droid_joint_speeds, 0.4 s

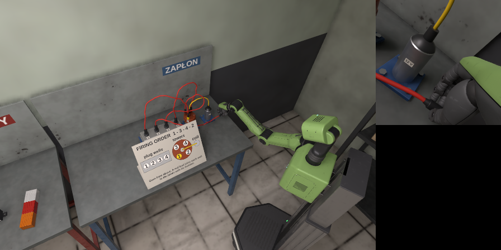R joints 42 18 80 -82 17, 681 -344 67, 9 -8 -99, 90 -41 11, 10, tips 15 34 124, 24 59 125, 6 59 125, -10 43 56. Torso joints 637. Base. Camera 176 824 1348, 38 -55 -75, -83 -56 -1

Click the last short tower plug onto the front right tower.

[-0.26, 0.00, 0.48, 0.23, 0.56, 1.00, 0.000, 0.000, 0.000, 0.000, 0.000, 0.000, 0.000, 0.000, 0.000, 0.000, 0.000, 0.000, 0.000, 0.000, 0.000, 0.000]
